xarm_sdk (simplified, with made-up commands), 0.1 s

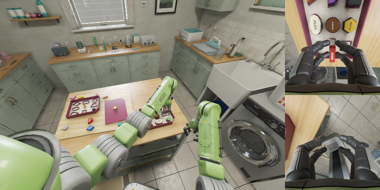R 478 -227 87, 0 0 -100, -44 -90 0, 34, tips 18 -25 147, 18 25 147, -18 24 146, -18 -25 146. L 632 -32 85, 0 0 -100, 87 48 0, 12, tips 18 14 147, 18 -14 146, -18 -15 147, -18 15 147. Base. Head 15 45. Camera 113 -15 743, 68 20 -71, 26 -97 -2
right.set_servo_cartesian([477.7, -226.6, 86.9, 180.0, 0.3, -26.3])
right.set_gripper_position(231)
right.move_thumb(18.4, -24.8, 146.6)
right.move_index(18.4, 25.4, 146.6)
right.move_middle(-18.4, 24.3, 146.3)
right.move_ring(-18.4, -24.6, 146.3)
left.set_servo_cartesian([632.2, -31.7, 85.1, -179.9, 0.0, 119.0])
left.set_gripper_position(80)
left.move_thumb(18.1, 14.0, 146.7)
left.move_index(18.4, -13.9, 146.4)
left.move_middle(-18.4, -14.9, 146.7)
left.move_ring(-18.4, 14.8, 146.9)
base.move(0.0, 0.0, 0.0)
head.move(15.0, 45.0)

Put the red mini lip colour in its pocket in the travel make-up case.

right.set_gripper_position(234)
right.move_thumb(18.4, -24.7, 146.6)
right.move_index(18.4, 25.9, 146.6)
right.move_middle(-18.4, 24.6, 146.4)
right.move_ring(-18.4, -24.3, 146.1)
left.set_servo_cartesian([632.0, -30.9, 71.2, -180.0, 1.6, 119.0])
left.set_gripper_position(82)
left.move_thumb(18.1, 14.2, 147.2)
left.move_index(18.4, -14.4, 147.0)
left.move_middle(-18.4, -6.9, 143.8)
left.move_ring(-18.4, 7.2, 144.6)
base.move(0.1, -0.1, 0.0)
